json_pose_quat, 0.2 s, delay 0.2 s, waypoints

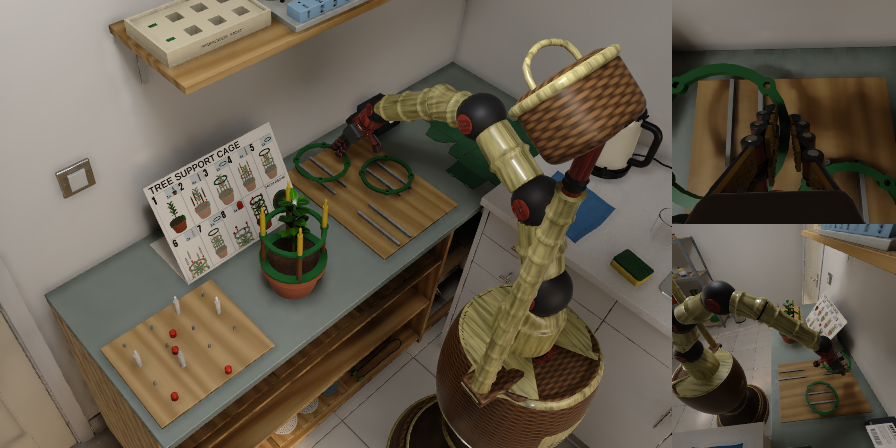R 840 38 103, 50 11 -86, 22 -97 1, 13. Camera -411 935 1463, 54 -39 -75, -53 -85 6
{"arm": {"position": [0.840, 0.038, 0.103], "rotation": [0.027, -0.959, -0.109, -0.262], "gripper": 0.013}}

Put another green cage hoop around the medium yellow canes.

{"arm": {"position": [0.796, 0.072, 0.193], "rotation": [0.038, -0.954, -0.145, -0.258], "gripper": 0.000}}
